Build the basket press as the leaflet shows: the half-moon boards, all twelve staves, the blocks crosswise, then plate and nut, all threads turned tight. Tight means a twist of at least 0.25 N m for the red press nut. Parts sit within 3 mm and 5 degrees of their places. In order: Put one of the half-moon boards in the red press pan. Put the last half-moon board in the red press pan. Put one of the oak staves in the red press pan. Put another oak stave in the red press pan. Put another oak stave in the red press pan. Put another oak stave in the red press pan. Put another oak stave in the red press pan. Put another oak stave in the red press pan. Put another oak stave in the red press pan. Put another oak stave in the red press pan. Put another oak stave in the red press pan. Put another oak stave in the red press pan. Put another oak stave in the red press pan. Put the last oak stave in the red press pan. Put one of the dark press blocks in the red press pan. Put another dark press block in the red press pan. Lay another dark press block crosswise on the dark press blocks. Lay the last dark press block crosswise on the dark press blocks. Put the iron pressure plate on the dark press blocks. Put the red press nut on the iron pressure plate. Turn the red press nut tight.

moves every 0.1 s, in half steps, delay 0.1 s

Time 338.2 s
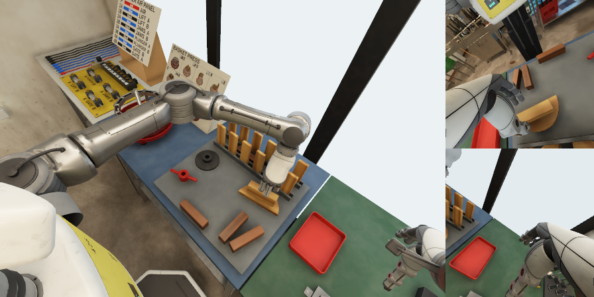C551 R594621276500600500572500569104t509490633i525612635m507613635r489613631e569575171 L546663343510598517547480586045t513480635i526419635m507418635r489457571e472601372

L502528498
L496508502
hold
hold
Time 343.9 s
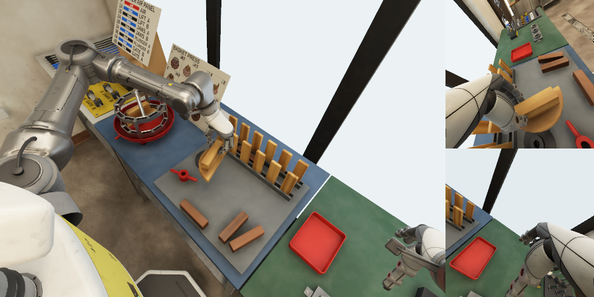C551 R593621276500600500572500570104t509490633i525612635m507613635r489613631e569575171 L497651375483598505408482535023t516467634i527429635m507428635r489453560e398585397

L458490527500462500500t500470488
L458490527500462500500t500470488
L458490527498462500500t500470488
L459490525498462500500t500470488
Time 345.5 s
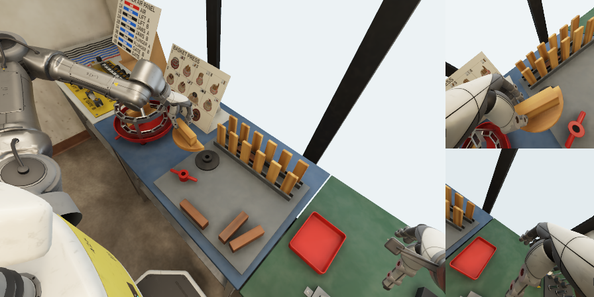C551 R593621276500600500572500570104t509490633i525612635m507613635r489613631e569576171 L463645397491599486429483431023t516467634i527429635m507428635r489453560e361576384

L457490525500462500500t499470488
L457490525500462500500t499470488
L457488525500462500500t499470488
L457488525500462500500t499470488
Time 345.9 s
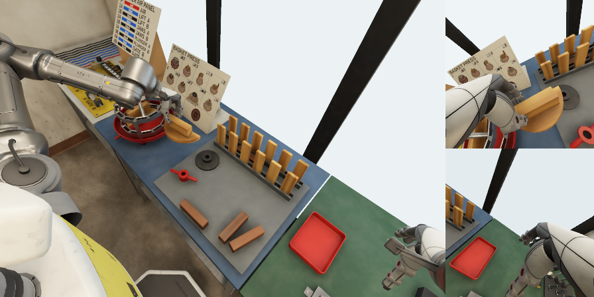C551 R593621276500600500572500570104t509490633i525612635m507613635r489613631e569576171 L456643402495598483449483416023t516467634i527429635m507428635r489453560e356574381

L459490525502462500500t499470488i497518494
L459490525502462498500t499470488
L457490523500460498500t499470488
L457490523500460500500t499470488
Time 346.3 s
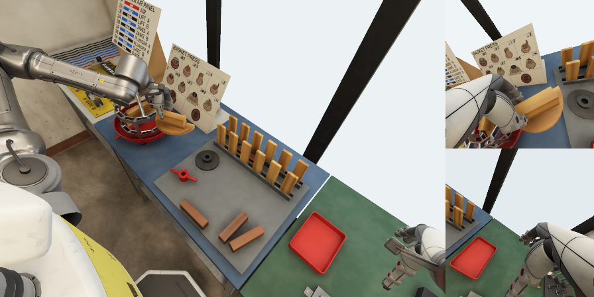C551 R593621276500600500572500570104t509490633i525612635m507613635r489613631e569576171 L446641408501599483478484404023t516467634i526429635m507428635r489453560e352573377

L457492523500462500500t499470488
L459496525500462500500t499470488
L457498525500462500500t499470488
L457498523502462500500t499470488
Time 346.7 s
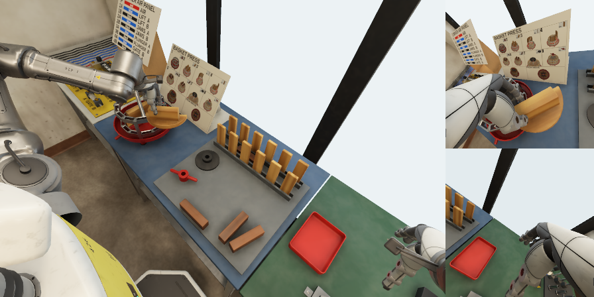C551 R593621276500600500572500570104t509490633i525612635m507613635r489613631e569576171 L438641414506598484506484402023t516467634i526429635m507428635r489453560e349571375

L457498523502462500500t499470488
L459500523502462500500t499470488
L459500523500460502500t499470488
L459500523500460502500t499470488
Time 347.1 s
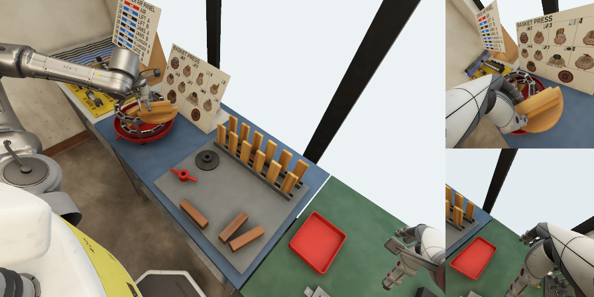C551 R593621276500600500572500570104t509490633i525612635m507613635r489613631e569576171 L430641419510599487530484406023t516467634i526429635m507428635r489453560e348571374

L459498523502462500500t499470488
L457498523502462500500t499470488
L457498523502462500500t499470488
L459500523502462500500t499470488
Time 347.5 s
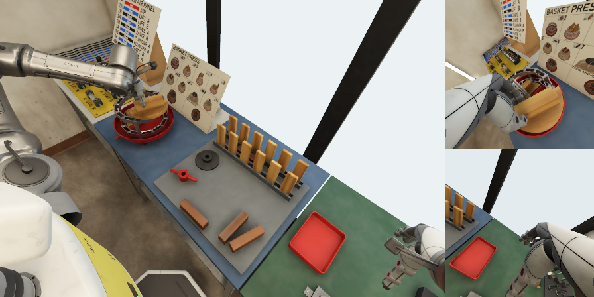C551 R593621276500600500572500570104t509490633i525612635m507613635r489613631e569576171 L421642425514599491558485420023t516467634i526429635m507428635r489453560e347571373

L463500520502464500500t499470488
L469498516500470500500t499470489
L479496509500482502500t499470489
L490496503500492502500t499470488
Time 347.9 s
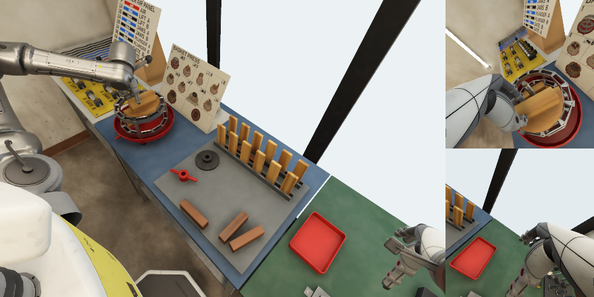C551 R593621276500600500572500570104t509490633i525612635m507613635r489613631e569576171 L414642429516599495575485436023t516467634i526429635m507428635r489453560e348571373

Lt499470488
Lt499470488
Lt499470488
L500496498502500498500t499470488
L498498498t499470488
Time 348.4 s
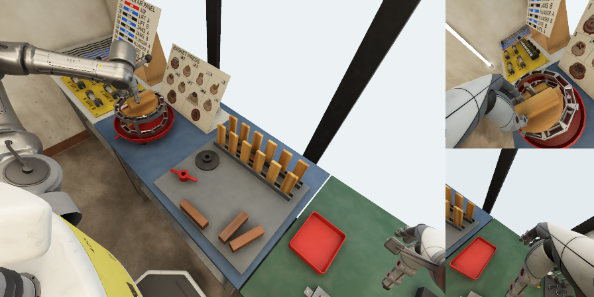C551 R593621276500600500572500570104t509490633i525612635m507613635r489613631e569576171 L413642430515599495577485438023t516468634i526430635m507428635r489453560e348571374

L495504508504498498500t499470488
L493510520506496496500t499470488
L495520518t499470488
L499532508t499470488
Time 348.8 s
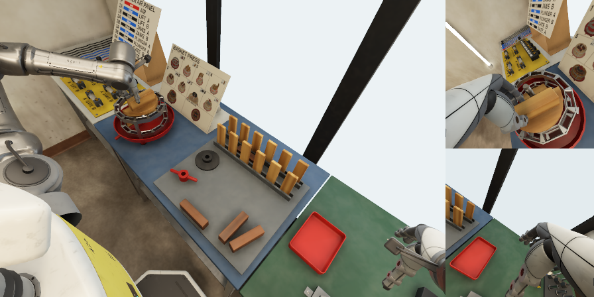C551 R593621276500600500572500570104t509490633i525612635m507613635r489613631e569576171 L413644432517599497577485439023t516468634i526430635m507428635r489453560e348572374

L500546500t499470488
L500558498t499470488e513508513
L498568496t499470488e513514515
L500568498t499470488e513522517
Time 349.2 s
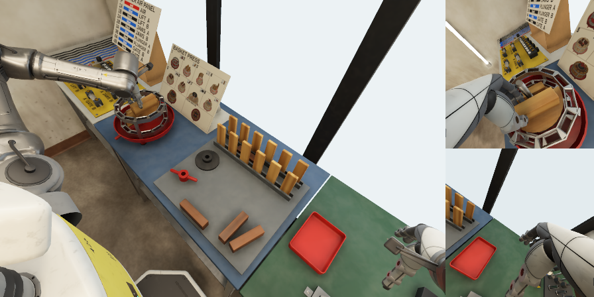C551 R593621276500600500572500570104t509490633i525612635m507613635r489613631e569576171 L413654433517598497578485439023t516468634i526429635m507428635r489453560e349574376

L498562496t499470488e511524515
L500546498t499470488e511518513
L500534498t499470488e511514511
L498528496t498470488
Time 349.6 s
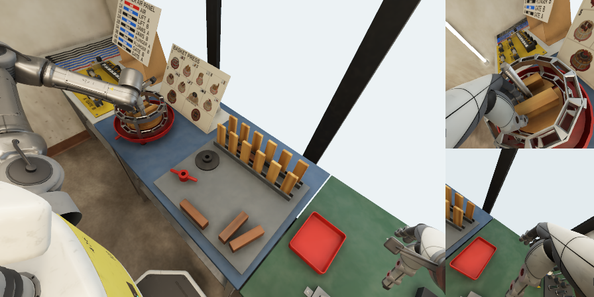C551 R593621276500600500572500570104t509490633i525612635m507613635r489613631e569575171 L413667433517598498578485439023t516468634i526430635m507428635r489453560e352578379

L500516496t498470488
Lt498470488
L498496498t498470488
Lt498470488
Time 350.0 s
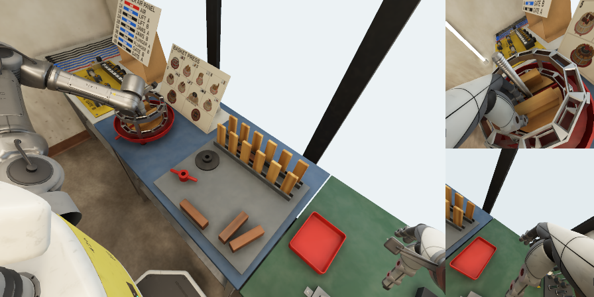C551 R593621276500600500572500570104t509490633i525612635m507613635r489613631e569575171 L413672433517598498578485439023t516468634i526430635m507428635r489453560e353579380

Lt498470488
Lt498470488
Lt498470488
L502496496t498470488
Lt498470488
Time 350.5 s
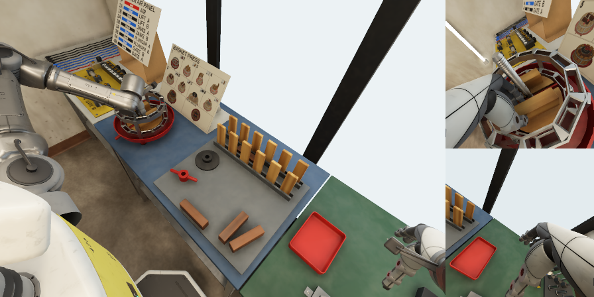C551 R593621276500600500572500570104t509490633i525612635m507613635r489613631e569575171 L413671433517598498578485439023t516468634i526430635m507428635r489453560e353579380

Lt498470488
Lt498470488
Lt498470488
L500498498t498470488
L500502498502500498500t498470488
L498504496t498470488
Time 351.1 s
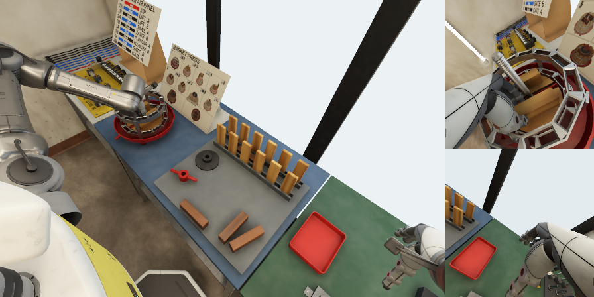C551 R593621276500600500572500570104t509490633i525612635m507613635r489613631e569575171 L413672433517598498578485439023t516468634i526430635m507428635r489453560e353580380

L498502496t498470488
L500498498502500500500t498470488
Lt498470488
Lt498470488
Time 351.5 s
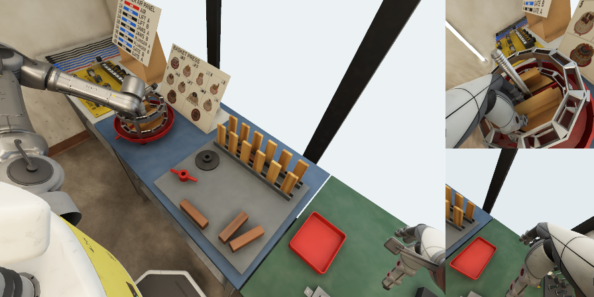C551 R593621276500600500572500570104t509490633i525612635m507613635r489613631e569575171 L413673433518598499577485438023t516468634i526430635m507428635r489453560e353580380

L498496498t498470488
L496494498t498470488
Lt498470488
Lt498470488
Lt498470488
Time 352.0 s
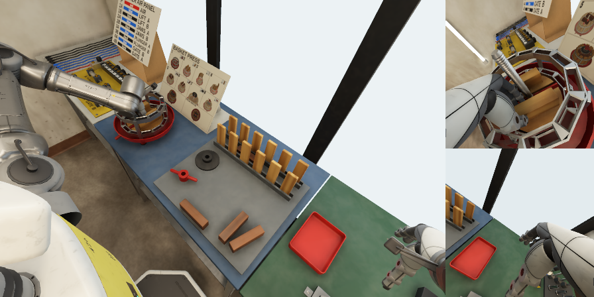C551 R593621276500600500572500570104t509490633i525612635m507613635r489613631e569575171 L413672433518598499577485439023t516468634i526430635m507428635r489453560e353580380

L498498498t498470488
Lt498470488
Lt498470488
Lt498470488
Lt498470488
Lt498470488
L500498498t498483495i498510497m500509497
Lt500498500i500501500m500501500
Lt500501500i500499500m500499500
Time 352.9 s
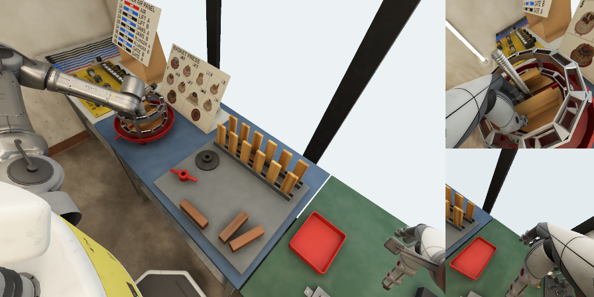C551 R593621276500600500572500570104t509490633i525612635m507613635r489613631e569575171 L413673433518598499577485439023t516468634i526430635m507428635r489453560e353580380

hold
Li500499500m500499500
Lt500500499i500499500m500499500
Lt499503500i500495500m500496500
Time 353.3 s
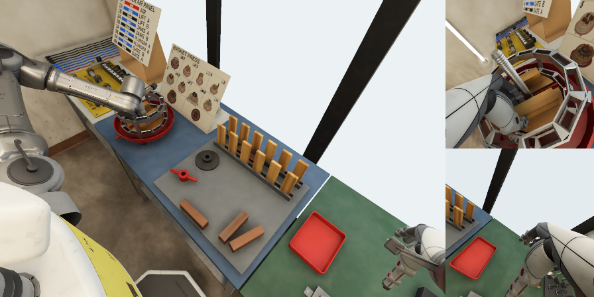C551 R593621276500600500572500570104t509490633i525612635m507613635r489613631e569575171 L413673433518598499577485438027t515470634i526428636m507426635r489453560e353580380

Lt499506500i500496500m500495500r500502505
Lt499505500m500497500
Lt500502500i499500500m499500500r500501506
L500486498m500502500r500501506
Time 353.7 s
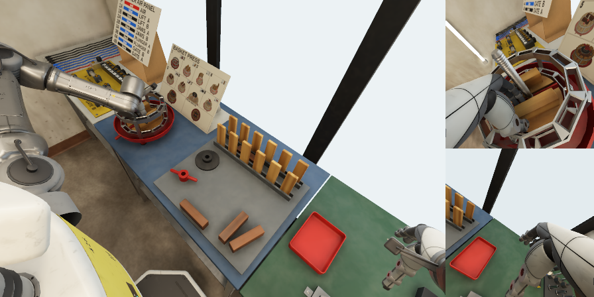C551 R593621276500600500572500570104t509490633i525612635m507613635r489613631e569575171 L413673433518598499577485438037t514475634i526423636m507422635r489455565e353580380

L500460498r500501505
L498428496r500501504
L498402496
L498388496
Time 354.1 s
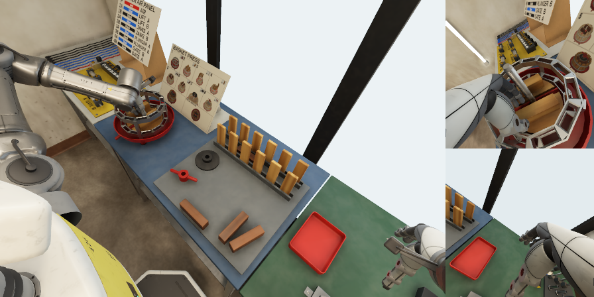C551 R593621276500600500572500570104t509490633i525612635m507613635r489613631e569575171 L413662433518598499578485439035t514475634i525424636m507423635r489457571e351577378

L500384498
L504388498
L510394497498504500500
L524416495498512502500
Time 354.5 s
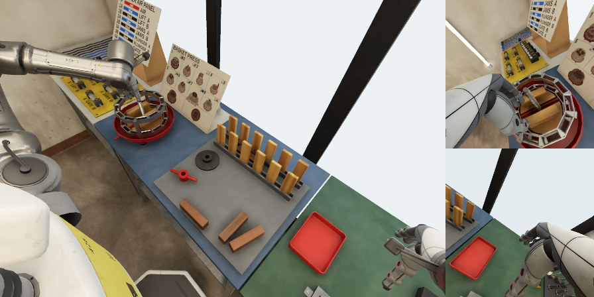C551 R593621276500600500572500570104t509490633i525612635m507613635r489613631e569575171 L413642433518598499577485438035t514475634i525424636m507423635r489457571e347571373

L545452489500524504500
L563486484500534504500
L571508484500538504500
L573518481502540504500
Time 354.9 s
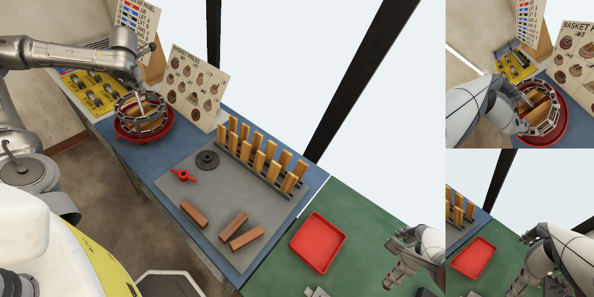C551 R593621276500600500572500570104t509490633i525612635m507613635r489613631e569575171 L421630431516599496567487427035t514475634i525424636m507423635r489457571e350570375

L575520481502540502500e536512528
L573518481502538502500
L573516479502538502500
L573520479502538504500
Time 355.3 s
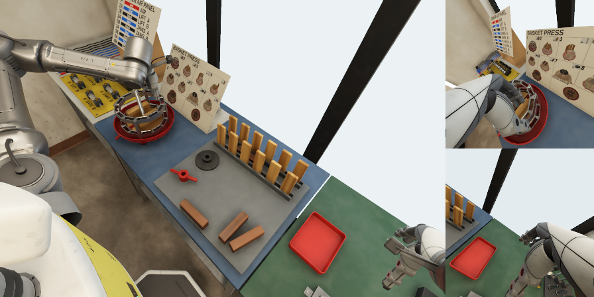C551 R593621276500600500572500570104t509490633i525612635m507613635r489613631e569575171 L439635427511599494541490409035t514475634i525424636m507423635r489457571e357573381

L573520481502538502500
L573518481504538502500
L573518481504540502500
L573518479502540502500
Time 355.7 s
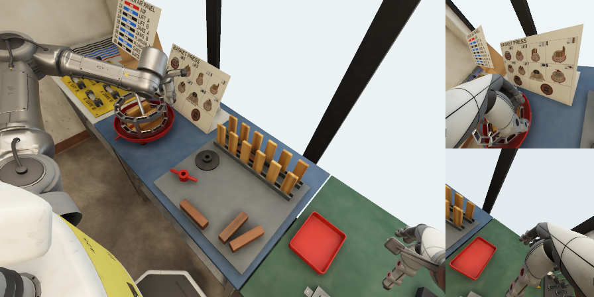C551 R593621276500600500572500570104t509490633i525612635m507613635r489613631e569575171 L455639423506600493514492401035t514475634i525424636m507423635r489457571e365577386

L573520481502538500500
L573518481504538500500e547520521
L571518480504538500500e549518519
L571518480504540500500e547518517
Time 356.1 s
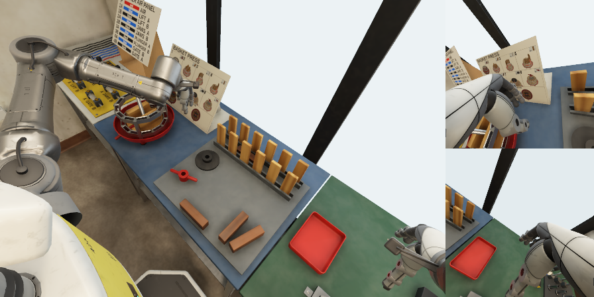C551 R593621276500600500572500570104t509490633i525612635m507613635r489613631e569575171 L468643420503600494489494401035t514475634i525424636m507423635r489457571e374581391

L573518481504540500500
L573518481504538500500
L571518482504538500500
L571518482506538498500
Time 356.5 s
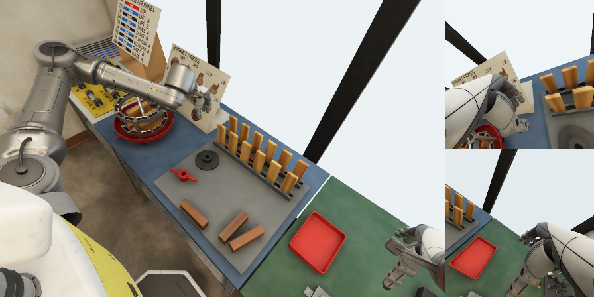C551 R593621276500600500572500569104t509490633i525612635m507613635r489613631e569575171 L484647416500600496462496408035t514475634i525424636m507423635r489457571e384585395

L571518482506538498500
L565516482504536498500
L553514485502530498500e538512506
L535508490502520498500
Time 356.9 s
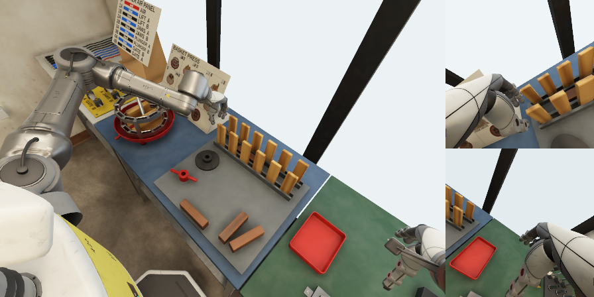C551 R593621276500600500572500569104t509490633i525612635m507613635r489613631e569575171 L499651413499600499438499422035t514475634i525424636m507423635r489457571e394590397

hold
L500498498
hold
hold
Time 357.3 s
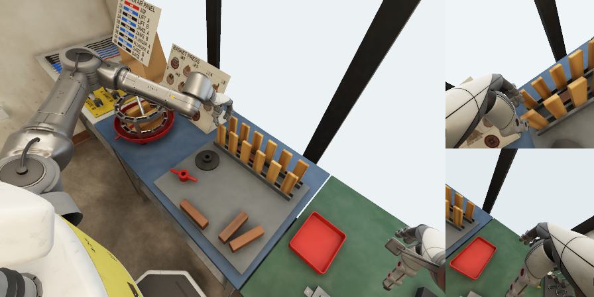C551 R593621276500600500572500570104t509490633i525612635m507613635r489613631e569575171 L504653412500600500431500427035t514475634i525424636m507423635r489457571e397591397

hold
hold
L498500500
hold
hold
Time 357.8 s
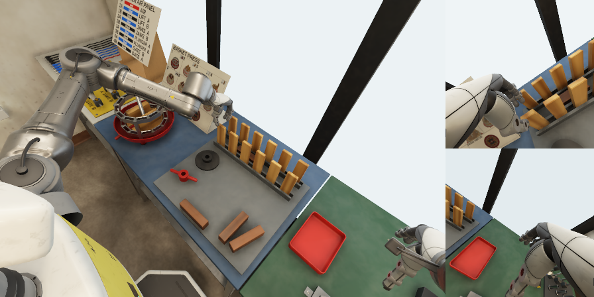C551 R593621276500600500572500570104t509490633i525612635m507613635r489613631e569575171 L504653412500600500431500427035t514475634i525424636m507423635r489457571e397591397

hold
L496516498t500497500i500504500m500503500
L496534496t501495500i500506500m500505500
L496540498i500506500m500505500
L496534500t501496500i500506500m500505500
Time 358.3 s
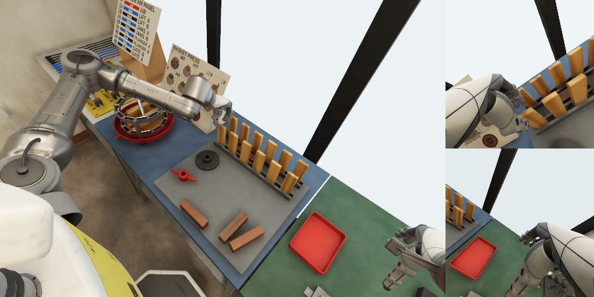C551 R593621276500600500572500570104t509490633i525612635m507613635r489613631e569575171 L504655412500600500431500427032t515473634i525426636m507425635r489457571e397593397

L496520498t501496500i500506500m500505500
Li500506500m500505500
Lt501496500i500506500m500505500
Lt501496500i500506500m500505500
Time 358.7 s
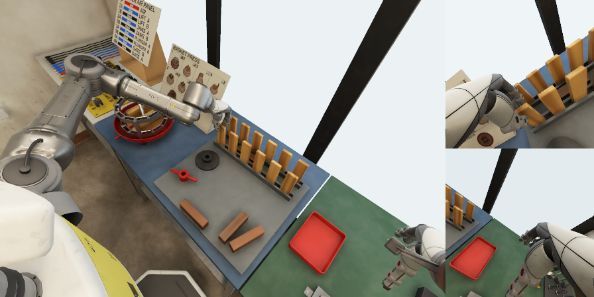C551 R593621276500600500572500570104t509490633i525612635m507613635r489613631e569575171 L503661412500600500431500427019t515468634i525434636m507432635r489457571e397596397

Lt501496500i500507499m500505500
Lt501496500m500505500
Lt500501500i500501499m500505500
Lm500503500
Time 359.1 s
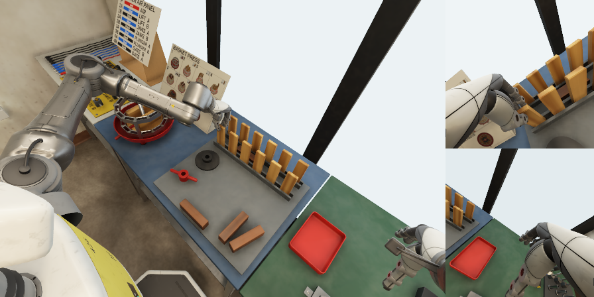C551 R593621276500600500572500570104t509490633i525612635m507613635r489613631e569575171 L503661411500600500431500427010t516465635i526440636m507439636r489457571e397596397

Lt501491498i499505499m499502499r500500499
Lt502483495i498508498m499504497r500500497
L498494500t502479494i498510497m499507496
L498472500t502481494r500500497
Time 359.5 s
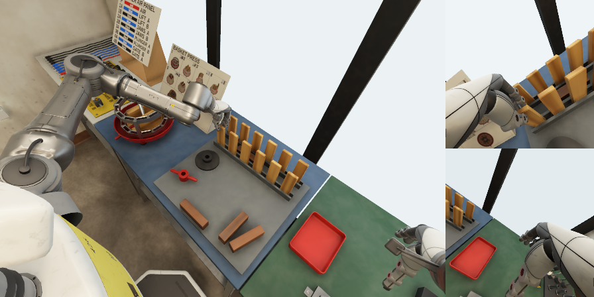C551 R593621276500600500572500570104t509490633i525612635m507613635r489613631e569575171 L503661411500600500431500427009t516465635i526441636m507440636r489457571e397596397

L496442502t502482494m500508496r500500497
L479418511t502482494i497511496r500500497
L459412525t502482494r500499497e461442490
L436424540t502482494r500499497
